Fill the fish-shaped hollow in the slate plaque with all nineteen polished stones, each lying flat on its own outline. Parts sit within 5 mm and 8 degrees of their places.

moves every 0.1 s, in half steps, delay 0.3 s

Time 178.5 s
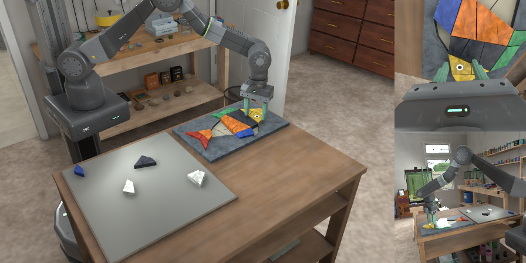C534 R550673527500600500415500552057e475565549

R411482460500536500500
R392482450500544500500
R383482445500550500500
R382486444500552500500
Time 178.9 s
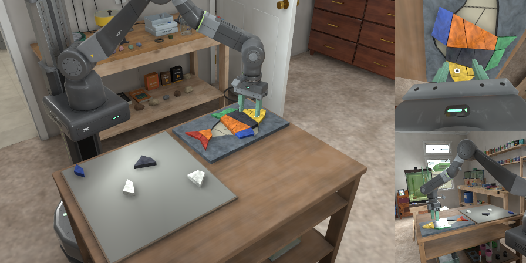C534 R539668521500600500425500566057e467555546

R381490446500550500500
R381492446499550502500
R381492446499550502500
R383496445500550500500
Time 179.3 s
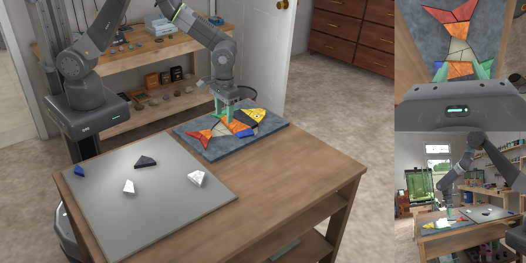C534 R514665509501600500455500589057e453542540

R382498444500550500500
R381498446501550503500
R381498446501550503500
R382498444500550500500
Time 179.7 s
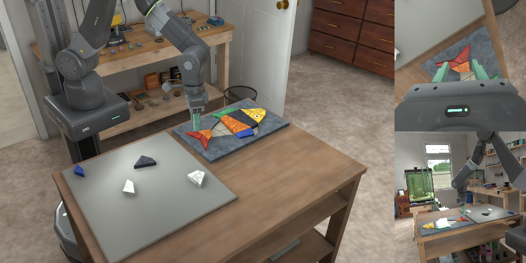C534 R488664497501600500492500600057e440535534

R382498444500550500500
R383498445499550502500
R383500445499550502500
R382502444499550502500
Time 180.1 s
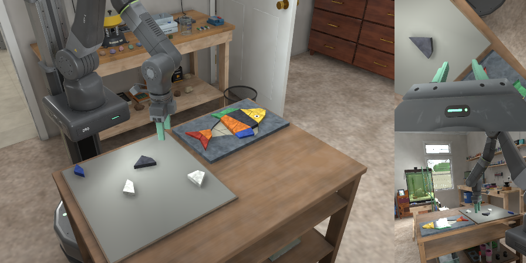C534 R463664485501600501530499595057e428530527

R382502444499550502500
R383504445499550502500
R383506445499550502500
R386508444499548502500
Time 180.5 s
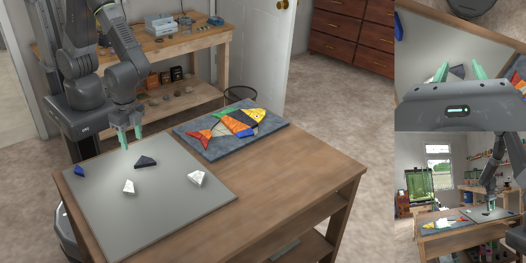C534 R440664474501600500560499580057e420528521

R388508445499546502500
R404508453499540502500
R432508466499530502500
R462508481499516502500
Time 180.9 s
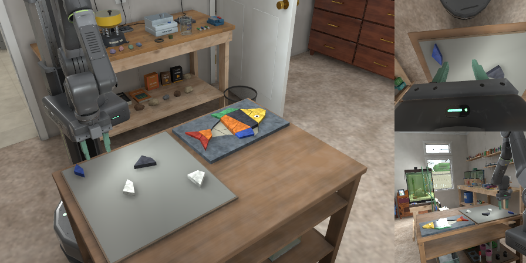C534 R415666462501600500585499553057e409529512

R485502493499506502500
hold
hold
R500500500
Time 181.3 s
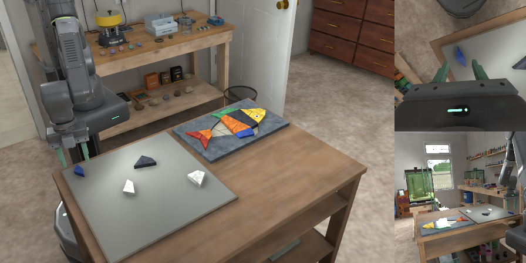C534 R402668456500600500593500536057e402530506

R502506501500500500481
R503514502
R504520505
R502520504
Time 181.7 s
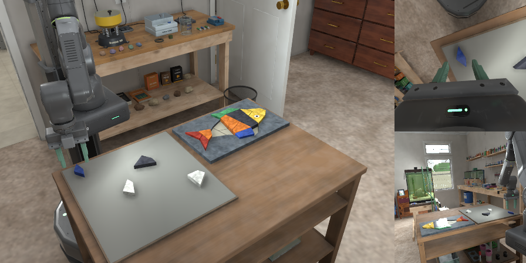C534 R402668456500600500593500536057e402531505

R502518501
R499516502
R499514502
R499510502
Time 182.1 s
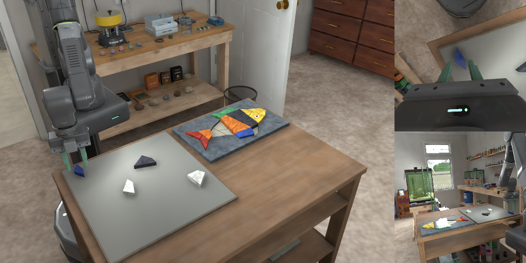C534 R403672456500600500593500536038e404532502

R501506503
R501504503
hold
hold
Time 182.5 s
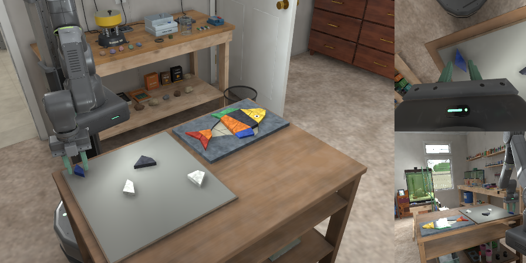C534 R403675456500600500593500536038e405534500

hold
R499498502
hold
R501498503
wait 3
R501500503500500500463
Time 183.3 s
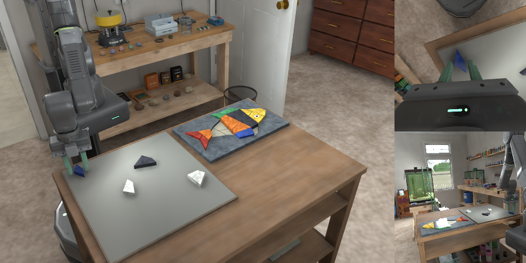C534 R403675456500600500593500536038e405535499

hold
hold
R499498502
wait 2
R501494503
R501488503
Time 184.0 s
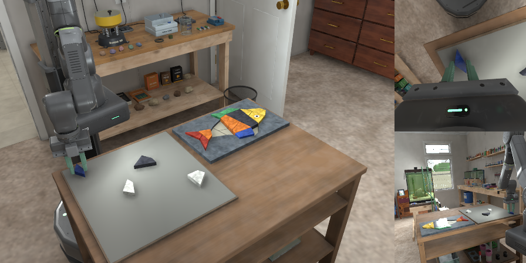C534 R403676456500600500593500536028e405535499

R499480502
R499474502
R511472505498502499500
R530478512500506500500
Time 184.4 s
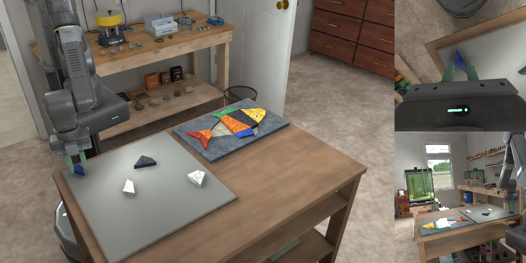C534 R403674457500600500593500536028e405534500

R560482524500512500500
R592482534500518500500
R613484543500522500500
R622486547501522498500
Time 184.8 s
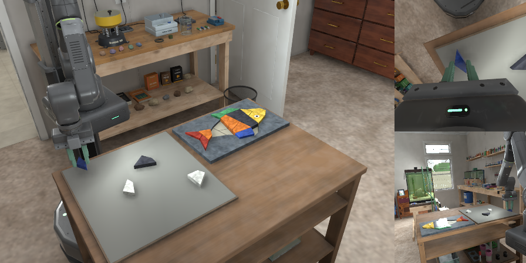C534 R407669458500600500595500533028e405531505

R625488546501524498500
R626490544501524498500
R625494546499524497500
R625496546499524497500
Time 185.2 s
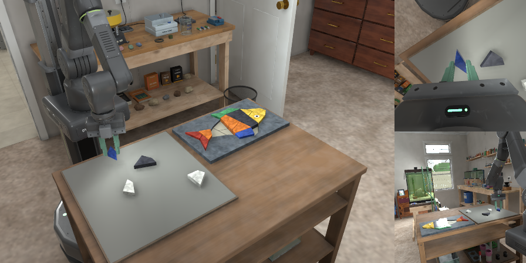C534 R432666467500600500599500517028e415530514

R625498546501524498500
R626500544501524498500
R626500544500524500500
R625500546500524500500
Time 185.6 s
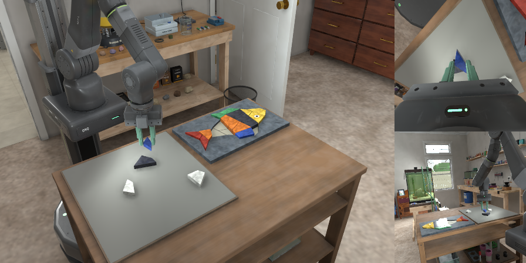C534 R463665478500600500600500496028e430532523

R625498546501524498500
R626498544499524497500
R624500543499524497500
R623504545501524498500
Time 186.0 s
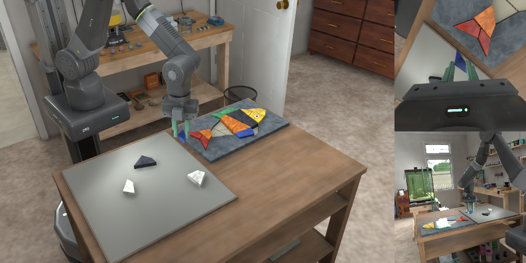C534 R490665488499600500598501478028e443538528

R623506545501524498500
R623508545501524498500
R621508544499524497500
R618510542499522497500
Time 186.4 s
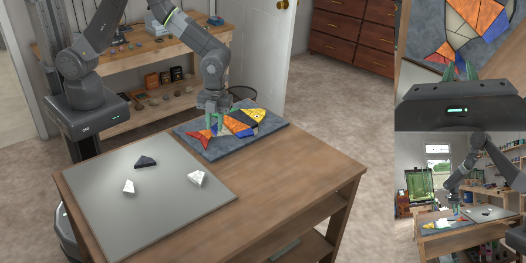C534 R518666497499600500592501461028e457547534

R598512536501518498500
R569514525501514498500
R539510513501508498500
R514506504
